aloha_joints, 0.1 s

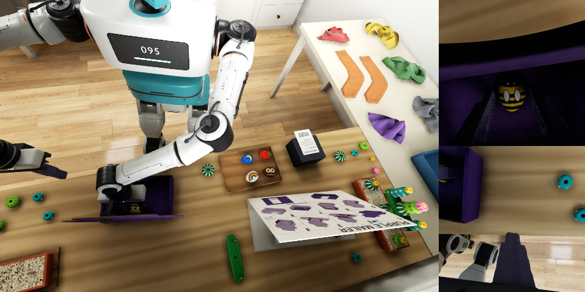R joints 83 65 -84 105 95 -85 34, 435 -290 131, -2 17 -98, 9 -98 -17, 0. L joints 87 -6 -111 64 -94 68 -100, 515 -66 23, 17 2 -98, 10 -99 0, 56. Torso joints 316. Base. Camera 589 163 819, -41 8 -91, -5 99 11
[1.516, -0.113, -1.933, 1.118, -1.643, 1.193, -1.752, 0.44, 1.444, 1.133, -1.460, 1.839, 1.665, -1.485, 0.601, 0.00, 0.316, 0.000, 0.000, 0.000]

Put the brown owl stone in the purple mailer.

[1.577, -0.089, -1.892, 1.162, -1.606, 1.244, -1.732, 0.44, 1.444, 1.133, -1.460, 1.838, 1.665, -1.485, 0.601, 0.00, 0.316, 0.000, 0.000, 0.000]
